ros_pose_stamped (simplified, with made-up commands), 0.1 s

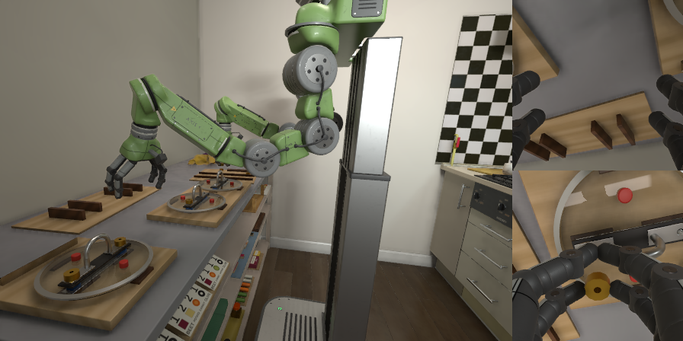R 441 -168 129, 0 -1 -100, 18 98 -1, 0, tips 19 -6 146, 18 7 146, -18 17 146, -18 -18 146. L 518 336 150, 32 -13 -94, 39 92 0, 96, tips 18 56 146, 18 -56 146, -18 -55 147, -18 56 147. Base. Camera 71 898 344, 20 -96 -22, -98 -21 3
right_pose: {position: {x: 0.4414, y: -0.1680, z: 0.1285}, orientation: {x: 0.089, y: 0.996, z: -0.003, w: 0.002}}
right_gripper: {position: 0.0000}
right_thumb: {thumb_x: 0.0187, thumb_y: -0.0059, thumb_z: 0.1461}
right_index: {index_x: 0.0184, index_y: 0.0070, index_z: 0.1462}
right_middle: {middle_x: -0.0184, middle_y: 0.0172, middle_z: 0.1463}
right_ring: {ring_x: -0.0184, ring_y: -0.0184, ring_z: 0.1460}
left_pose: {position: {x: 0.5185, y: 0.3364, z: 0.1503}, orientation: {x: 0.194, y: 0.965, z: -0.034, w: 0.172}}
left_gripper: {position: 0.0956}
left_thumb: {thumb_x: 0.0181, thumb_y: 0.0560, thumb_z: 0.1463}
left_index: {index_x: 0.0184, index_y: -0.0555, index_z: 0.1465}
left_middle: {middle_x: -0.0184, middle_y: -0.0554, middle_z: 0.1466}
left_ring: {ring_x: -0.0184, ring_y: 0.0556, ring_z: 0.1467}
base: {forward: 0.0000, left: 0.0000, turn_left: 0.000}

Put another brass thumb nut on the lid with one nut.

right_pose: {position: {x: 0.4402, y: -0.1289, z: 0.1309}, orientation: {x: 0.006, y: 1.000, z: 0.001, w: 0.001}}
right_gripper: {position: 0.0002}
right_thumb: {thumb_x: 0.0187, thumb_y: -0.0037, thumb_z: 0.1452}
right_index: {index_x: 0.0184, index_y: 0.0038, index_z: 0.1442}
right_middle: {middle_x: -0.0184, middle_y: 0.0132, middle_z: 0.1452}
right_ring: {ring_x: -0.0184, ring_y: -0.0144, ring_z: 0.1450}
left_pose: {position: {x: 0.5182, y: 0.3364, z: 0.1504}, orientation: {x: 0.194, y: 0.965, z: -0.035, w: 0.172}}
left_gripper: {position: 0.0958}
left_thumb: {thumb_x: 0.0182, thumb_y: 0.0557, thumb_z: 0.1462}
left_index: {index_x: 0.0184, index_y: -0.0558, index_z: 0.1464}
left_middle: {middle_x: -0.0184, middle_y: -0.0558, middle_z: 0.1465}
left_ring: {ring_x: -0.0184, ring_y: 0.0554, ring_z: 0.1466}
